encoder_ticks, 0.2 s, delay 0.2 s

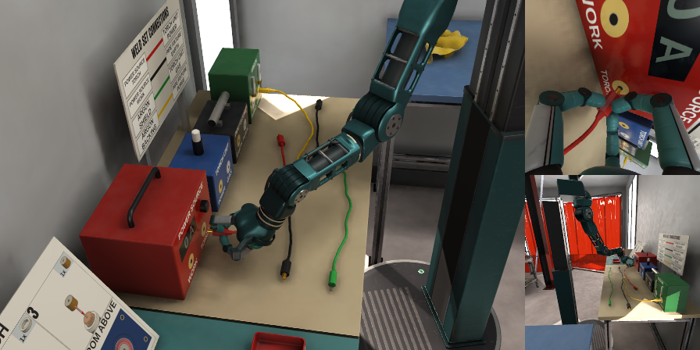R joints -34 25 64 -16 -64 92, 597 175 56, 71 -50 -50, 9 -64 76, 15, tips 0 -20 136, 6 4 132, -17 10 136. Torso joints 789. Base. Camera 543 1099 943, -5 -78 -62, -99 10 -5
1659,2328,2772,1867,1324,3095,15,0,-20,136,6,4,132,-17,10,136,789,0,0,2048

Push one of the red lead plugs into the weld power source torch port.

1663,2361,2722,1853,1328,3141,0,0,-14,132,7,4,132,-11,4,132,789,0,0,2048
